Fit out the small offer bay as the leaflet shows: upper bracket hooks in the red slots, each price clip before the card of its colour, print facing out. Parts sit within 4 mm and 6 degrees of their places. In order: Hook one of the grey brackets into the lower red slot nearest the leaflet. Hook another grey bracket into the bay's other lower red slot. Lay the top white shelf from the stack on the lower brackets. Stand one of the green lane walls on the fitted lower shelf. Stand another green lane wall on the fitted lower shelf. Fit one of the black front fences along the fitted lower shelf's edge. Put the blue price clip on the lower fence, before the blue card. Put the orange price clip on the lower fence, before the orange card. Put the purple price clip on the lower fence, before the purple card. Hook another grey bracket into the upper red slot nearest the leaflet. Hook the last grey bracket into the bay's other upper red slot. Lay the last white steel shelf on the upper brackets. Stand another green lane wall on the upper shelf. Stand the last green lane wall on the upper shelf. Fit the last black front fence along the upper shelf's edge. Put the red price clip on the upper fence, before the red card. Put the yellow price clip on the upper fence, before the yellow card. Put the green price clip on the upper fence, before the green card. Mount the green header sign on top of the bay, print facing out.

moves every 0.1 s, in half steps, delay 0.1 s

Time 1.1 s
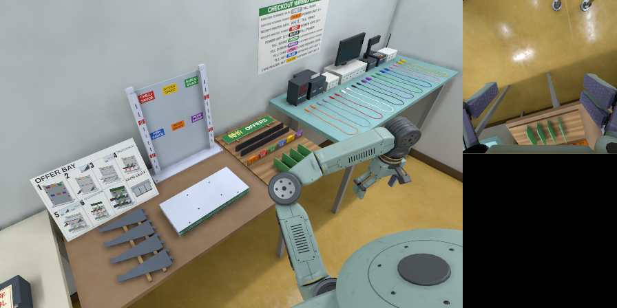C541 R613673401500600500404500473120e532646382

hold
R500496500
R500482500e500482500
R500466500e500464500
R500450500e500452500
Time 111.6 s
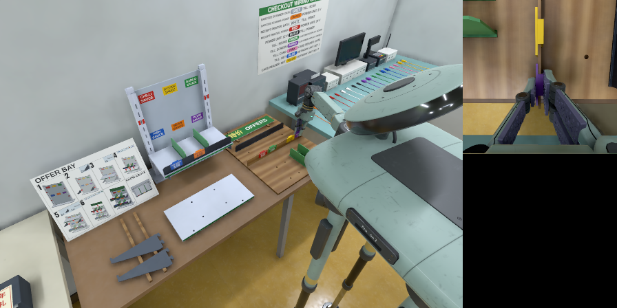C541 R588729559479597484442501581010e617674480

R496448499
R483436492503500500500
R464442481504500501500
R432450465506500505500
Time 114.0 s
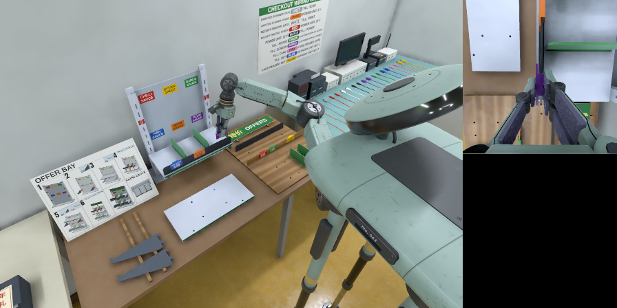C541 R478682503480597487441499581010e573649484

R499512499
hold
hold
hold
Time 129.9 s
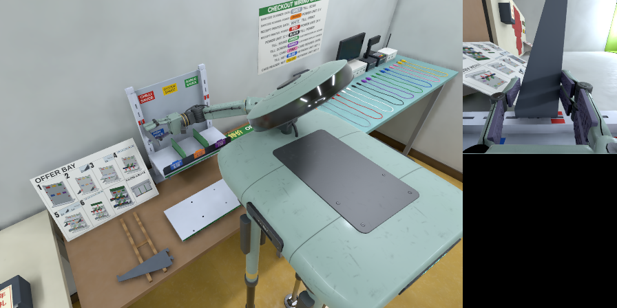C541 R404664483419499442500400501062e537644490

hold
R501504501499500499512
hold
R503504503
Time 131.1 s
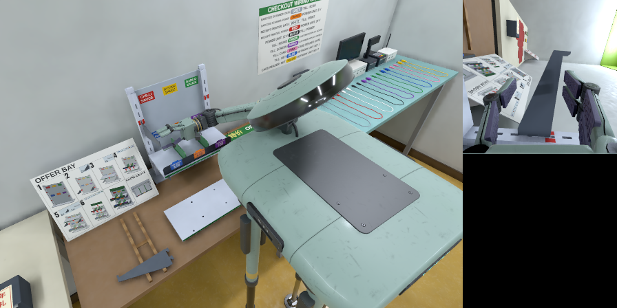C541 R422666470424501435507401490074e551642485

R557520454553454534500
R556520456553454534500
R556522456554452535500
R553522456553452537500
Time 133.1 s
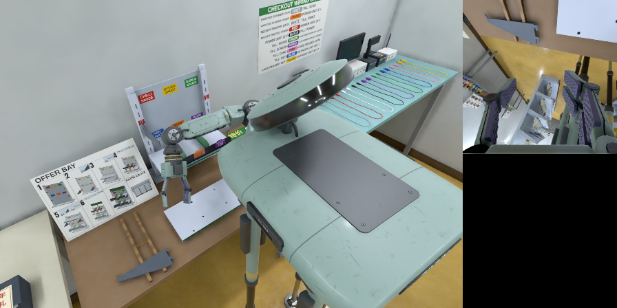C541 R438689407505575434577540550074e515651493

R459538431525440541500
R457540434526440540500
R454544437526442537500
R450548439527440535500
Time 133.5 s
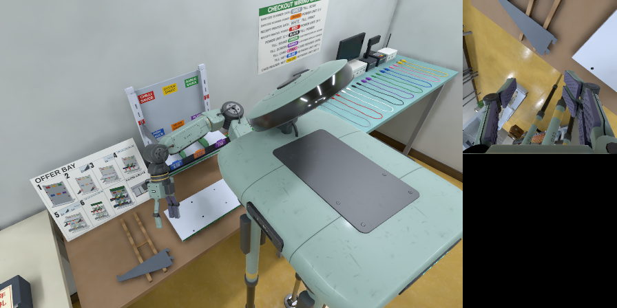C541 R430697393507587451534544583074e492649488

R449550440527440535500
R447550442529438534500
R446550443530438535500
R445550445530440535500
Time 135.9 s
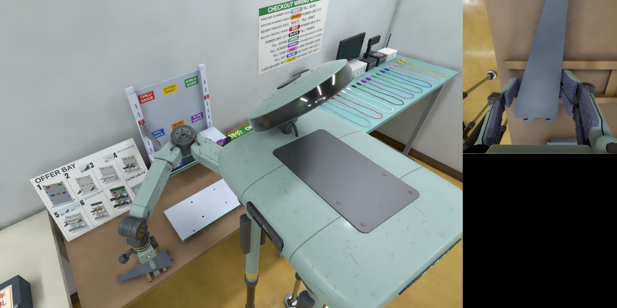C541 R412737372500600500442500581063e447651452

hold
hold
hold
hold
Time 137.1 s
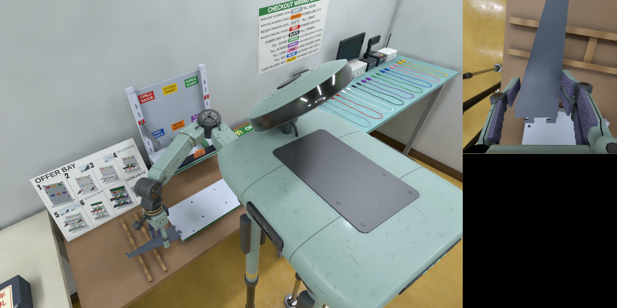C541 R422720393499598480427513567062e470650476

R558444606468468509500
R559440604470468513500
R559438599471470517500
R560434597471472523500
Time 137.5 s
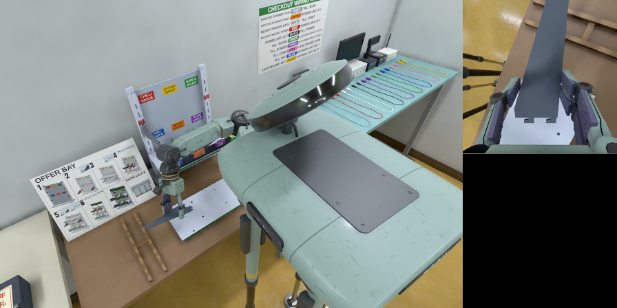C541 R434708414497591458413518546062e502663494

R562432593472474528500
R563428592473474533500
R563424592472474537500
R562422590474476541500
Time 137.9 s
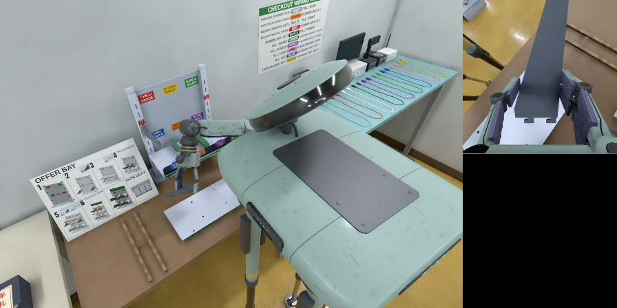C541 R446694433488580441404505526062e530679496

R560426592478480545500
R559430593483482549500
R555438600487484553500
R551446605493488556500
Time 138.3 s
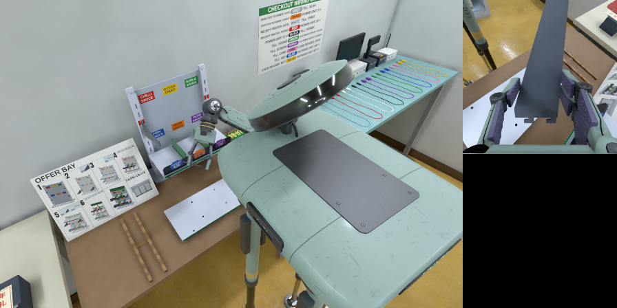C541 R459679452473564428404476514062e545693491

R544454610499494558500e540530477
R542458615503498562500e541520478
R538464623509504565500e527528479
R534472627512508567500e506540481
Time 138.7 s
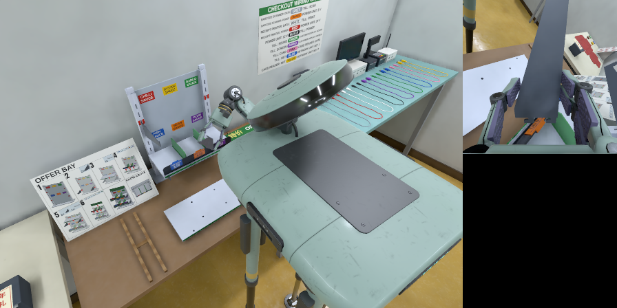C541 R468670475452548427422438511062e553701486

R532478629514512569500
R531478630515512570500
R531478630516512569500
R530478629515514567500
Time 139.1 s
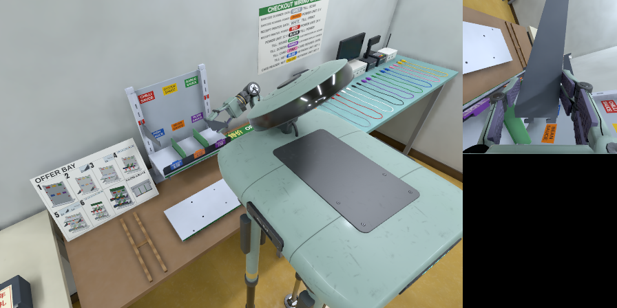C541 R475664501429525435461408507062e553709483

R519484614513512557500
R505488599509510543500
R486494573504506525500
R477500555502504513500
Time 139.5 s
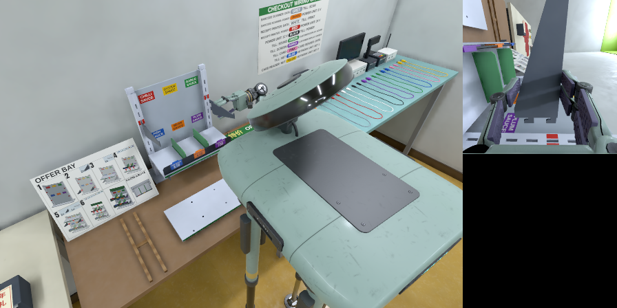C541 R478661523419502441497400500062e547709485

R479502529
hold
hold
hold
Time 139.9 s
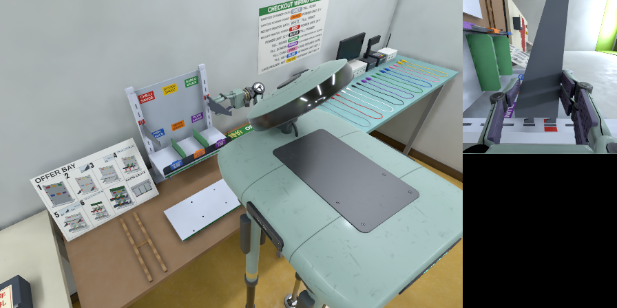C541 R475661529418500442500400500062e543706487

R499500501
R497500503499498499500
R495500506
R492500509
R492500509499500501500
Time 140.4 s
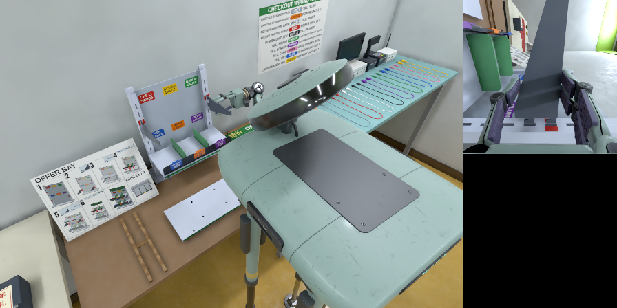C541 R475662529419500441499400500062e542705488

R492498509
R493498510
R493500510
R493500510
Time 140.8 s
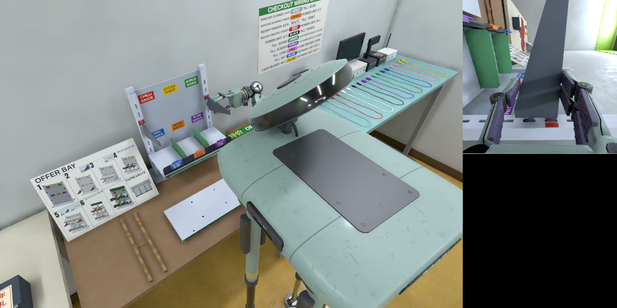C541 R473662531419500441500400501062e540703489

R493502507
R496506504
R499510501
R500512500
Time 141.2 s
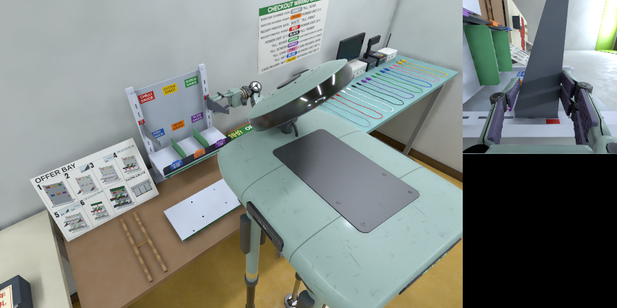C541 R472662533419500441500400501062e539702489

R500512500
R500510500
R500506500
hold
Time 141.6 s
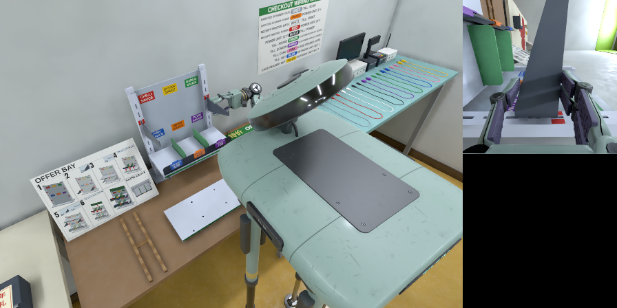C541 R472664533419499441500400500062e539704489

hold
R501504501500500497512
hold
R503504503
R507502507
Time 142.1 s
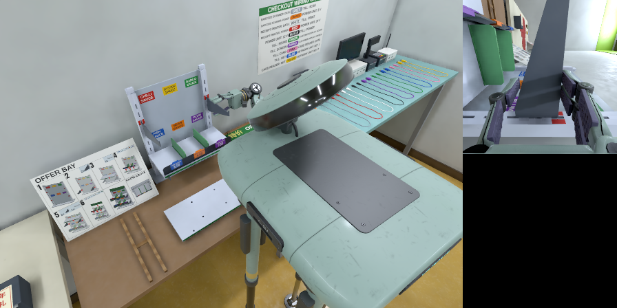C541 R472665533419500441500400500066e540704489

R529500515
R555500520
R576498485
R580498435e563554460
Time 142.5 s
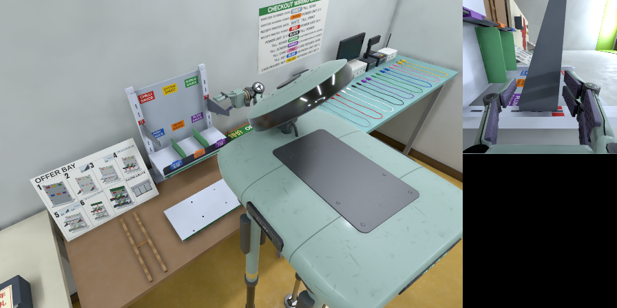C541 R478665535419500441500400500074e541701490

R582498399e571578442
R582496391499498499526e563574439
R568486400497498492500
R553468414495500482500
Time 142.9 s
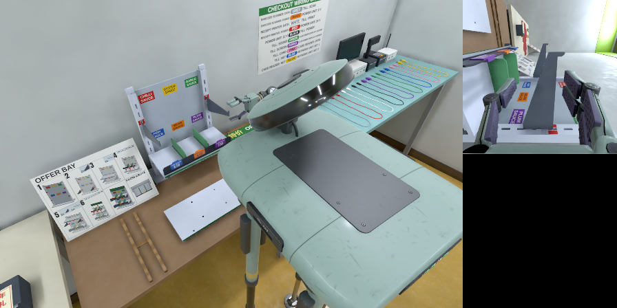C541 R495664519418500442499400500074e554714480

R525438439491502465500
R500416465487502451500e555394523
R472404486484504440500e551344535
R459402498484510431500e532322537
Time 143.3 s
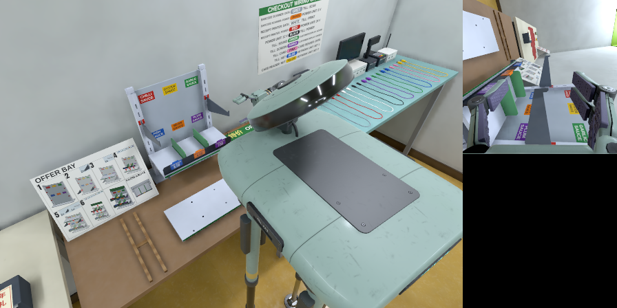C541 R501654506419515443477403506100e564708478

R442424502482518433500e506340529
R428454500481526434500
R415494496483536439500
R405526490483544441500
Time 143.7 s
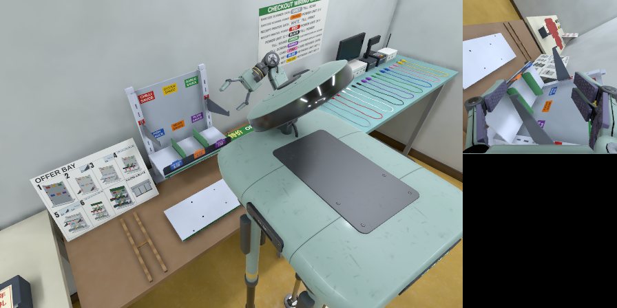C541 R490638506428546448437426523100e567675484

R396552487483550444500
R394564486486550447500
R409558488491544457500
R431546490493534466500
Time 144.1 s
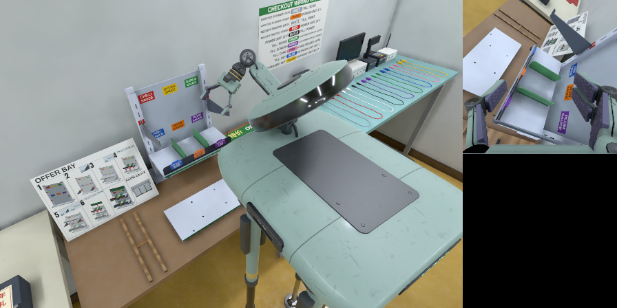C541 R470646503437569463425460553100e565661484

R461526495495520482500
hold
R497502500
hold
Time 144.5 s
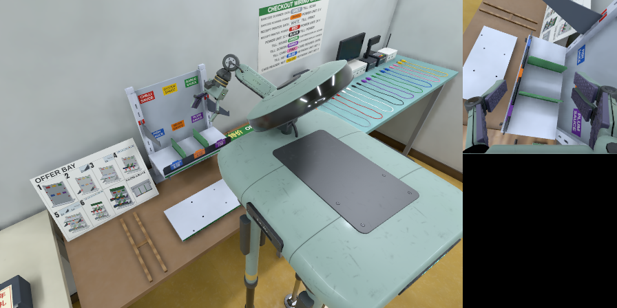C541 R460652502444577470429474566100e562654485

hold
B498502499
B495505496
B491510493
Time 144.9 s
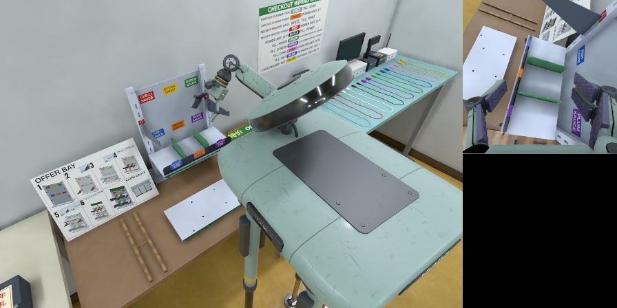C541 R460652502444577470429474566100e562655484

B487515490
B482519487
B479523484
R501500499 B476527481
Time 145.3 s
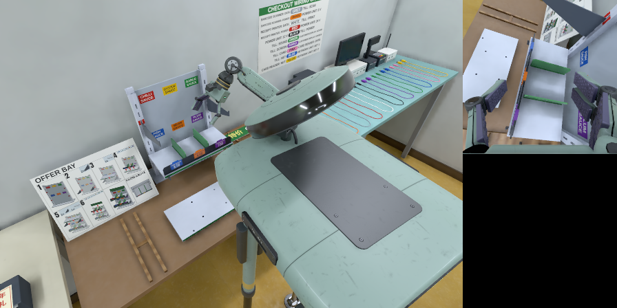C541 R462652496443577472431474568100e563655477

B473531478
B469535476
B467537475
B464541473
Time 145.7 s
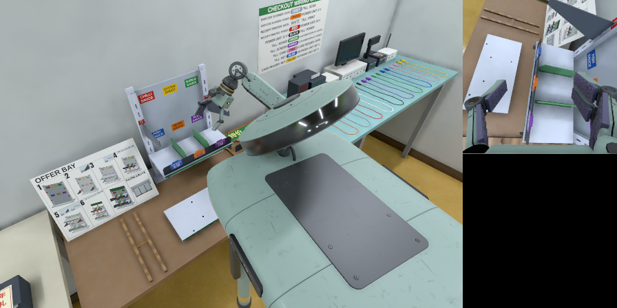C541 R466653485441577475436474572100e565655460

B463542471
B461545469
B460547468
B459547468
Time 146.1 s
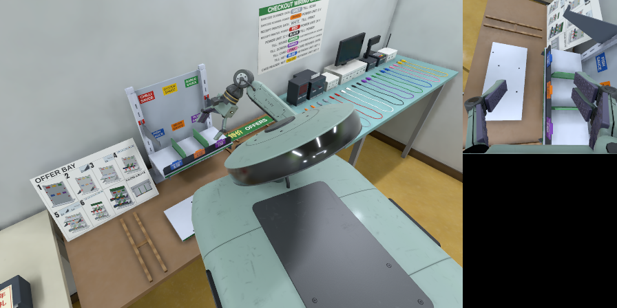C541 R469652469439577480442474577100e566655437

B458548467
B459547468
B459547468
B460547469
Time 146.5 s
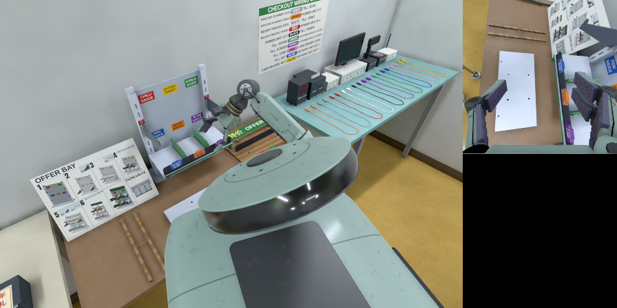C541 R471652452437577486450474582100e565655411

B460546469
B462544470
B463542471
B466539473
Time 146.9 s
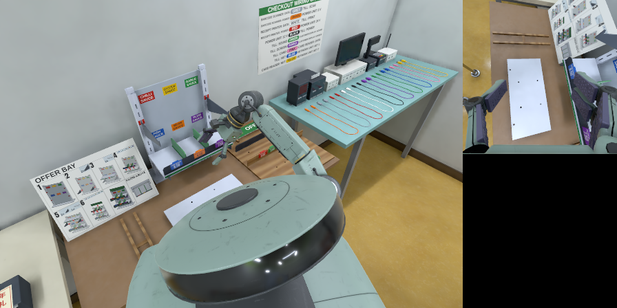C541 R471652435436577492457473586100e561655386

B467537474
B471533477
B474529480
B477526482
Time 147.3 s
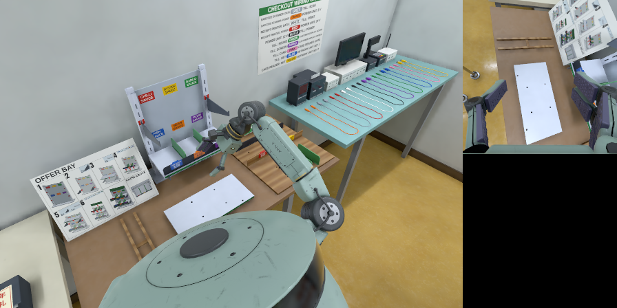C541 R471652422436577496463473589100e556655366

B480522485
B483518488
B487514491
B492509494
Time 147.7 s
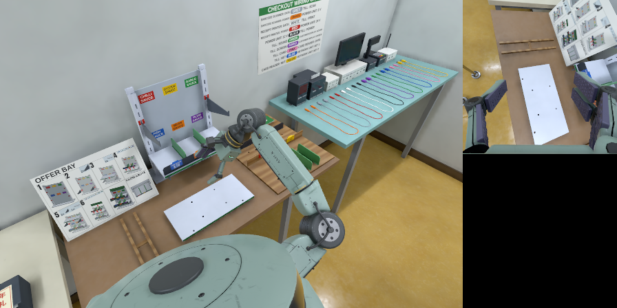C541 R470652414436577499467474591100e553655353

B496505496
hold
hold
hold
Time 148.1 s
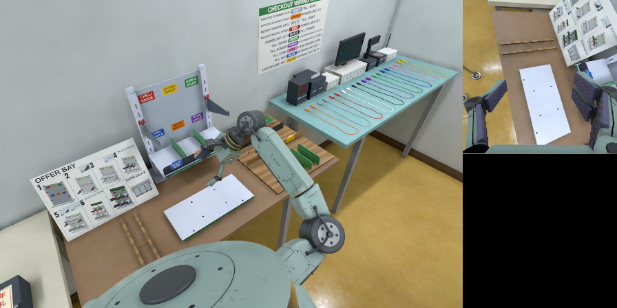C541 R470652412436577500468474591100e552655350

hold
R491526519497514500500
R482554541496528499500
R472582561491542498500
R468596571490550499500
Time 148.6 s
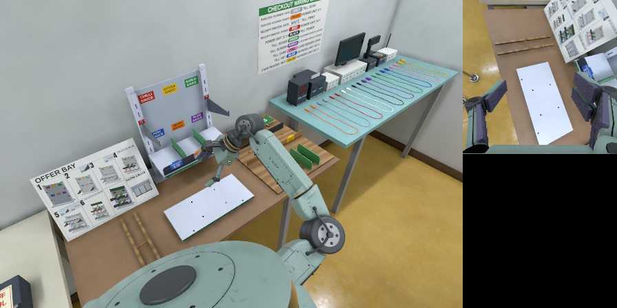C541 R468658416436577504476475594100e552656350

R466604577490556499500
R466608580490556499500
R465606578490556499500
R466606580491558498500
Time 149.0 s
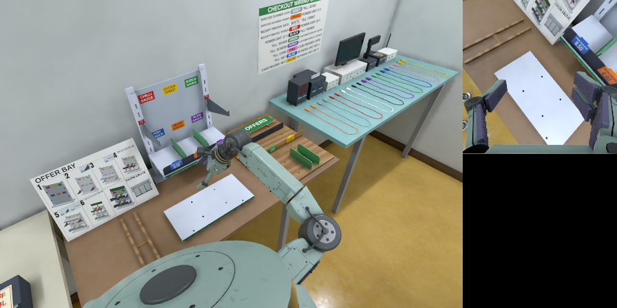C541 R461678431442579520511483598100e551659352

R467606578491558498500
R465608578491558498500
R466606577491556498500
R469600574491554498500
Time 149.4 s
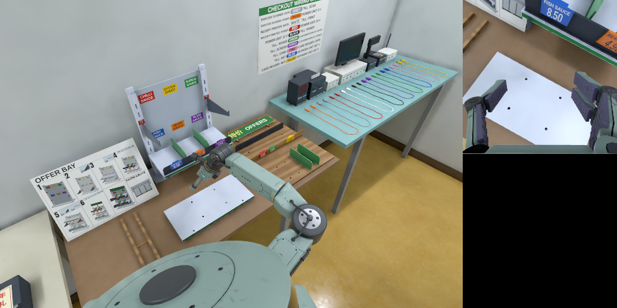C541 R454700447454582535549490587100e544658360

R474584562493546499500
R480562546496534499500
R490534526499520499500
R496512510
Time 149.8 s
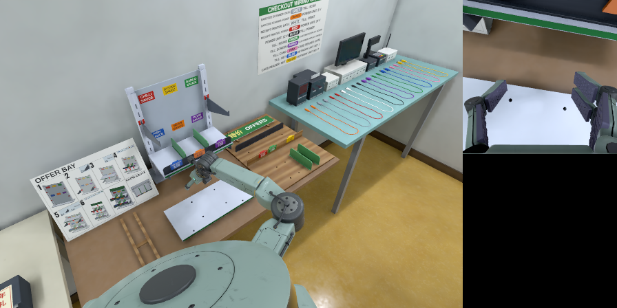C541 R449718460467585542573494568100e532658371

hold
hold
R494528513
R488558522
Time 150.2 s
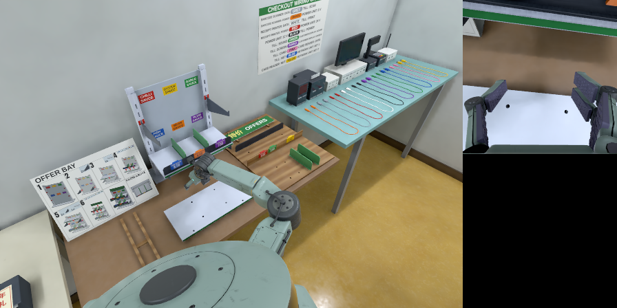C541 R448719461469585543575494566100e531658372

R487574521
R495568512
R508548491
R523530472
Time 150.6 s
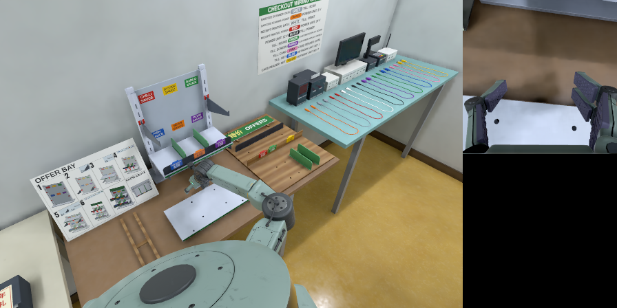C541 R446732465469585543575494566100e528665375

R533512454
R541508443
R545508438
R548508438
